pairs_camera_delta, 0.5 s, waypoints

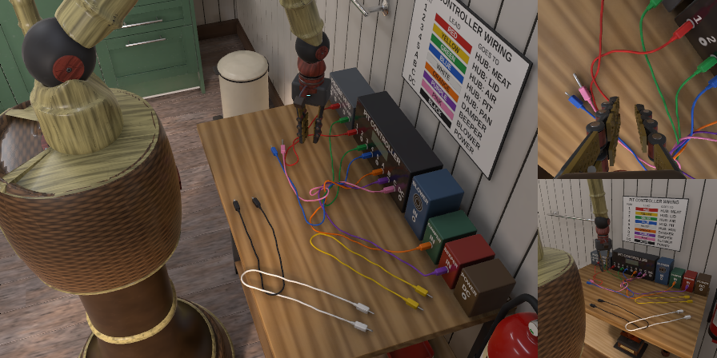R 112 -121 1511, 3 71 70, 93 24 -28, 22. Base. Camera 1088, -3 -70 -71

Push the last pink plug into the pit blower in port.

position x=-73 y=-32 z=+71 rotation rx=-0.2 ry=-15.9 rz=-15.6 | base forward=+0 left=+0 turn_left=+0.0
